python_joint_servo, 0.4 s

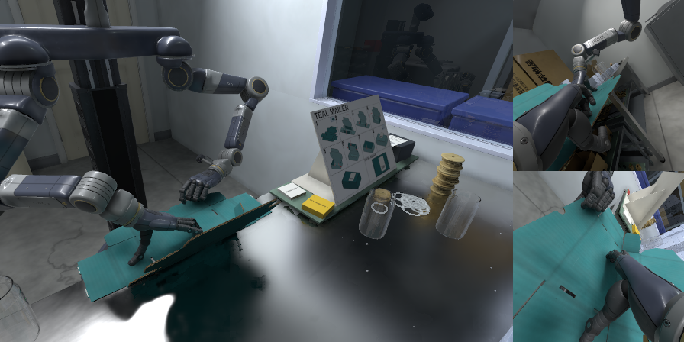R joints 43 51 -78 88 72 -64 -59, 500 -75 746, 26 0 -97, 3 100 1, 96, tips 14 -37 105, 20 131 106, 3 131 108, -13 131 105, -31 125 83. L joints 66 73 -140 102 29 30 19, 363 65 741, 22 -60 -77, -26 72 -64, 30, tips 17 -16 107, 16 -78 107, 6 -44 75, -9 -40 66, -21 -39 60. Torso joints 467. Base. Camera 1018 -271 1275, -63 60 -49, 67 74 5
right.servo_j([0.759, 0.883, -1.363, 1.543, 1.254, -1.123, -1.029])
right.gripper.move(0.096)
right.move_thumb(0.014, -0.037, 0.105)
right.move_index(0.020, 0.131, 0.106)
right.move_middle(0.003, 0.131, 0.108)
right.move_ring(-0.013, 0.131, 0.105)
right.move_little(-0.031, 0.125, 0.083)
left.servo_j([1.147, 1.280, -2.438, 1.774, 0.514, 0.529, 0.340])
left.gripper.move(0.030)
left.move_thumb(0.017, -0.016, 0.107)
left.move_index(0.016, -0.078, 0.107)
left.move_middle(0.006, -0.044, 0.075)
left.move_ring(-0.009, -0.040, 0.066)
left.move_little(-0.021, -0.039, 0.060)
torso.move(0.467)
base.move(0.000, 0.000, 0.000)

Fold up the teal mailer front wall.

right.servo_j([0.754, 0.874, -1.374, 1.528, 1.246, -1.116, -1.039])
right.move_thumb(0.017, -0.036, 0.107)
right.move_index(0.022, 0.127, 0.109)
right.move_middle(0.005, 0.130, 0.109)
right.move_ring(-0.013, 0.131, 0.104)
right.move_little(-0.030, 0.125, 0.083)
left.servo_j([1.140, 1.288, -2.428, 1.776, 0.522, 0.521, 0.351])
left.gripper.move(0.031)
left.move_thumb(0.015, -0.016, 0.107)
left.move_ring(-0.010, -0.040, 0.066)
left.move_little(-0.021, -0.039, 0.059)
